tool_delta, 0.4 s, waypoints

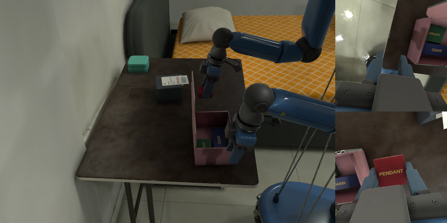R 117 715 1176, -25 97 2, 4 -1 100, 57. L 161 691 776, -20 96 17, 3 -17 99, 34. Camera 828, -3 57 82, 100 4 0

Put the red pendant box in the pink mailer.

R506357505501501497497 L500500500
